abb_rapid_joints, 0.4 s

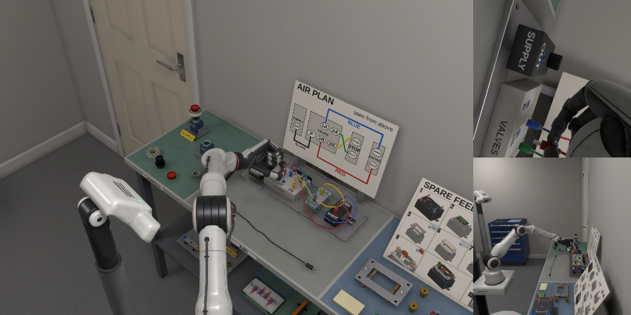R joints -44 45 73 -105 72 16, 765 320 98, 44 -82 -36, 88 48 -1, 0, tips 24 53 155, 28 79 157, 9 64 89, -15 61 79, -31 59 72. Torso joints 430. Base. Camera -298 -419 1307, 55 51 -66, 67 -74 -1
MoveAbsJ [-43.8,45.4,72.7,-105.0,72.3,16.2], vmax, fine, tool0;
g_MoveTo 0.0;
Set_thumb [24.2,52.6,154.8];
Set_index [27.6,78.8,156.9];
Set_middle [9.4,63.9,88.8];
Set_ring [-14.7,61.1,79.2];
Set_little [-31.4,59.4,72.0];
Set_torso [430.0];
Set_base [0.0,0.0,0.0];

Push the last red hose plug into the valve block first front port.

MoveAbsJ [-43.8,45.3,72.7,-104.7,72.1,16.1], vmax, fine, tool0;
g_MoveTo 0.1;
Set_thumb [26.2,57.6,151.8];
Set_index [26.6,73.8,153.9];
Set_middle [9.4,64.0,88.7];
Set_ring [-15.1,61.5,79.0];
Set_little [-30.5,58.7,72.1];
Set_base [0.1,0.0,0.0];
